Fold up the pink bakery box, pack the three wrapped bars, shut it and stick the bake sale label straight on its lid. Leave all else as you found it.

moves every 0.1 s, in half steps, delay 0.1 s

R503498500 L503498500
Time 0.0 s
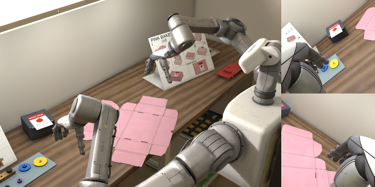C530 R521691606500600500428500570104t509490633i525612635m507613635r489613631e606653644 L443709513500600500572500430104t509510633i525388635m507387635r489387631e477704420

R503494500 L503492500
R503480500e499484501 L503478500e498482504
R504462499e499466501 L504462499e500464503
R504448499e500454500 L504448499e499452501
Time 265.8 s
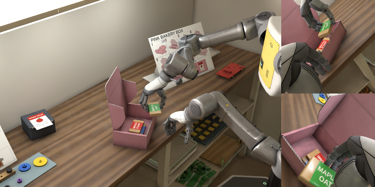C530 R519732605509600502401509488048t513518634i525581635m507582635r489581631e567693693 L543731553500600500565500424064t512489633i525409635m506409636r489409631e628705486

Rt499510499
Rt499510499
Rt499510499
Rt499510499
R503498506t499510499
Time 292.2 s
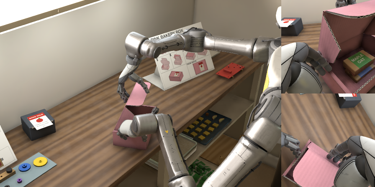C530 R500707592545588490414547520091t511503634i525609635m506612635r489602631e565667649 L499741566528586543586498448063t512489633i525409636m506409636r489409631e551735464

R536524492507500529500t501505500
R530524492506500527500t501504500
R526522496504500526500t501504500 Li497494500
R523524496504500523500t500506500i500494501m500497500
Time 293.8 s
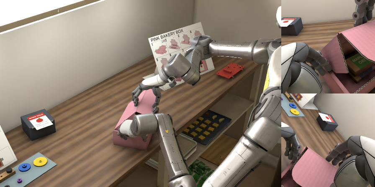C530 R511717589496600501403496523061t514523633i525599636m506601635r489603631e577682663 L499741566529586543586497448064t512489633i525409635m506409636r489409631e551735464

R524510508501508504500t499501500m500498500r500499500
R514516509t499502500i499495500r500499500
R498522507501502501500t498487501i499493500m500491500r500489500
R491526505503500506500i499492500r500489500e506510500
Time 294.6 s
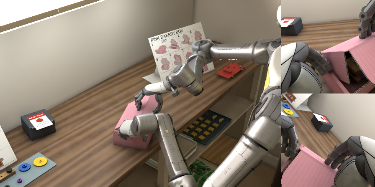C530 R511725591484599505405483526063t512510634i524589635m506591635r489592631e579688664 L500741566528586543586497448064t512489633i525409635m506409636r489409631e551734464

R484526506501500504500
R481522506i500499500
R480520507t500503500
R481518506500500497500i501500500
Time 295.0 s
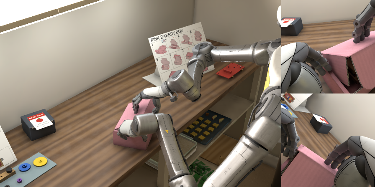C530 R508730592481598505406480526065t512508634i525589635m506591635r489592631e581691663 L500741566528586543586497448064t512489633i525409635m506409636r489409631e551734464

R484518506499500496500t501504500 Li497495500
R487516506t501505500
R490516504500500500500
R496518501503500506500t501506500i499500500e503506500
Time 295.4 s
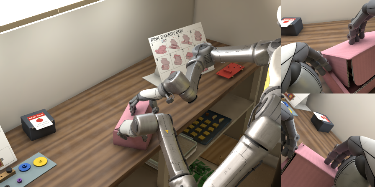C530 R505733593482598505405481526066t512508634i526590635m506592635r489592631e580692663 L500741566528586543586497448064t512489633i525409635m506409636r489409631e551734464

R501518501502500511500t501507500m500499500
R506520500504500513500
R510520499505500514500m500498500
R510520499503500516500t501507500
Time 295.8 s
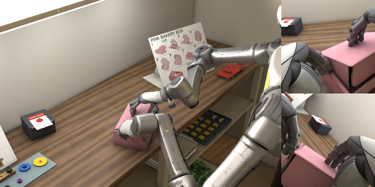C530 R505736593474596508407472525066t512510634i525591635m507592635r489592631e582695663 L500741566528586543586497448064t512489633i525409635m506409636r489409631e551734464

R511520498503500516500
Rm500496500
R504508499500500503500
R500506500500500500500t500502501i500496501m500494500
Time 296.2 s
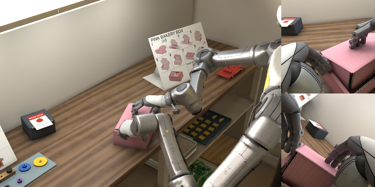C530 R507738593465593510410463524063t513514634i525593635m507594635r489592631e584699663 L499741566528586543586497448064t512489633i525409635m506409636r489409631e551734464

Li496495500
R503504500t500500501m500493500
R513500496499500496500i500495500m500493499
R522494494498500491500t500499500
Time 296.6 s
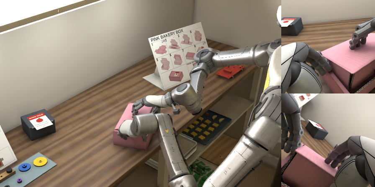C530 R507738593465593510410463525062t513515635i525593636m507593636r489592631e584700663 L499741566528586543586497448063t512489633i525409635m506409636r489409631e551734464

R526496493496500487500t500502499i499500499m500497499r500497500e496492501
R522500494497500484500t500506499i499500500e496492501
R517504495494500481500t499496500r499500500e494490500
R514508495493500477500t499494500i500498500r500502500
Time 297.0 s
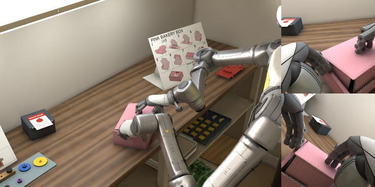C530 R512737591473596507407472525059t513518634i524592636m507593635r489589631e584699663 L499741566528586543586497448064t512489633i525409635m506409636r489409631e551734464

R511510498493500474500r500502500
R507508499493500471500m499496500
R504510499493500474500m499495501
R503512500493500477500m499494500
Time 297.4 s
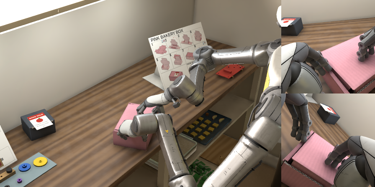C530 R515739590491600502404491526065t512511634i524591635m506593635r489591631e583697663 L499741566528586543586497448064t512489633i525409635m506409636r489409631e551734464

R501512501495500486500
R501510501
Ri500501500
Rm501500500
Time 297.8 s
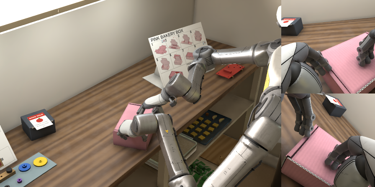C530 R515741590500600500404500526062t512511634i524590635m506588635r489591631e582696663 L499741566528586543586497448064t512489633i525409635m506409636r489409631e551734464

hold
Ri501500500m501501501
Rm500502501
hold
R500496500t500499500i500501500m500504501r500501500 L501510499t500497501i498499501m500502500r500502500
R500466503500496497500t499495500i500505500m500509500r500505500e493472507 L497482497492502494500t501494501i500505500m500505500r500505500
R501432510500488497500t499492500i500508500m500513500r500508500e493448519 L488452495490506495500t501491501i500509500m500509500r500508500
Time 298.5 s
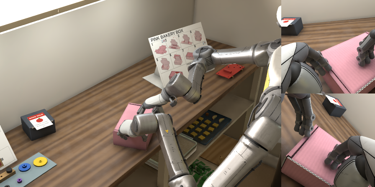C530 R516741590500600500403500526064t512511634i525591635m507591636r489592631e582696663 L500741566529586542586496448062t512488634i525409636m506410636r489410631e551734464

R509432522502472496500t498490500i500510500m500511500r500510500 L463436482493506507500t502490500i501510500m500510500r500510500
R520454534502454493500t498489500i499510500m500510500r500511500 L439444466495504521500t501491500i500505500m500505500r500505500
R521472541500446492500t498489500i499511500m500509500r500510500 L423462456497502532500t501497500i500505500m500505500r500505500
R519482542499444490500t498490499i499507501m500509500r500511500 L416478455498502537500t500501500i500502500m500501500r500504500
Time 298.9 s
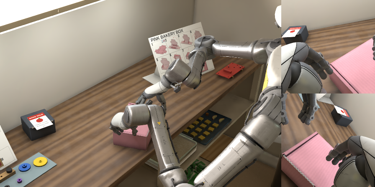C530 R517729596504600502400504502091t510498634i525604636m507605636r489605631e584685670 L489730561523590537584501445041t514477634i525419636m506420636r489419631e543726462

R516486542499444490500i500504500r500507500 L410486454498502537500t500493498i500507499m500504499
R516488542500444492500i500503499 L409490453500502535500t500498500i500502500m500502500r500501500
R518488543500444492500 L410490451501500537500t500494499i500504499m500502499
R518488543502444490500e527446527 L412488450501500540500t500502500i500499500m500500501
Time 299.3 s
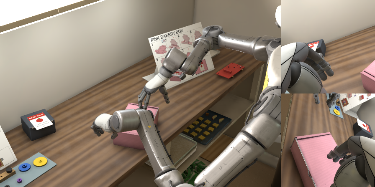C530 R521726604510599505408511462104t509490633i524610636m507612636r489613631e594676681 L469728551499593536580522444034t515474634i525424635m506424635r489422631e542722457

R518486541502446490500e520450519 L413488452499500538500t500502500
R518486541500446492500e515458514 L415490453499500538500m500499500r500501500
R518488541499444490500 L421492458501500534500
R516488542501444489500 L434494465500500530500
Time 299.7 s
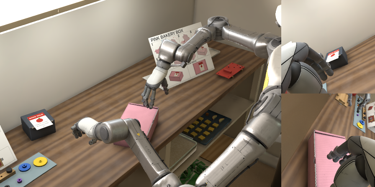C530 R524724613513599511432517429104t509490633i524609636m507612636r489613631e599666686 L449725541475590535570542443036t514475634i525423635m506423635r489423631e542719454

R518486541502444490500 L446492470500500524500
R518488538500448492500 L460494477500500518500
R511492525500468494500 L479496486499500511500
R507496510 L494496497
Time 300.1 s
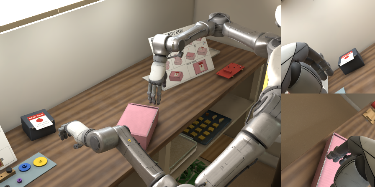C530 R527721621513598516465520409104t509490633i524609636m507612636r489613631e600661686 L437724535461585536563553443036t514475634i525423635m506423635r489423631e541718452

hold
hold
hold
hold
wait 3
